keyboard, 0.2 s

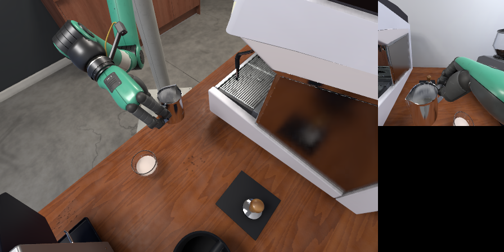R -98 383 277, 54 84 -7, 35 -30 -89, 0, tips 20 53 151, 33 62 153, 6 64 152. Camera 630, -6 85 53, 100 7 0

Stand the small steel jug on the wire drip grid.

> d24 r5 w35 i3 e3 l1
